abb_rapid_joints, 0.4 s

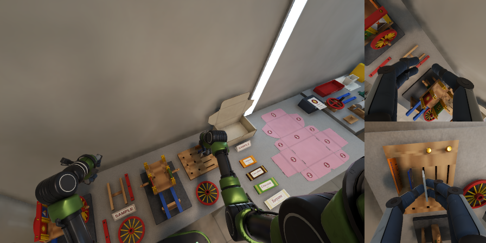R joints 3 6 86 14 -57 156, 554 -229 909, -5 -2 -100, -95 -29 6, 0, tips 0 -8 145, 12 8 147, -12 8 146. L joints 20 -16 138 29 -75 130, 443 298 1121, 32 14 -94, 84 -50 22, 26, tips 0 22 145, 12 -20 146, -12 -21 146. Torso joints 794. Base. Head -10 51. Camera 108 -13 1793, 61 -11 -78, -17 -98 0
T_ROB_R: MoveAbsJ [3.3,5.7,85.7,14.1,-57.1,155.5], vmax, fine, tool0;
T_ROB_R: g_MoveTo 0.0;
T_ROB_R: Set_thumb [0.0,-8.1,145.2];
T_ROB_R: Set_index [11.5,7.5,146.8];
T_ROB_R: Set_middle [-11.5,8.3,146.2];
T_ROB_L: MoveAbsJ [19.6,-15.9,138.2,28.9,-74.9,130.3], vmax, fine, tool0;
T_ROB_L: g_MoveTo 25.6;
T_ROB_L: Set_thumb [0.0,21.9,144.9];
T_ROB_L: Set_index [11.5,-20.5,146.5];
T_ROB_L: Set_middle [-11.5,-21.1,146.3];
Set_torso [793.6];
Set_base [0.0,0.0,0.0];
Set_head [-9.9,51.4];

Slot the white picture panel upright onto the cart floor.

T_ROB_R: MoveAbsJ [-3.5,5.1,97.9,23.5,-75.0,139.1], vmax, fine, tool0;
T_ROB_R: Set_thumb [0.0,4.2,139.6];
T_ROB_R: Set_index [11.5,-3.1,142.1];
T_ROB_R: Set_middle [-11.5,-0.3,142.6];
T_ROB_L: g_MoveTo 25.4;
T_ROB_L: Set_thumb [0.0,22.0,144.9];
T_ROB_L: Set_index [11.5,-20.5,146.4];
T_ROB_L: Set_middle [-11.5,-20.5,146.2];
Set_base [0.0,0.1,0.0];
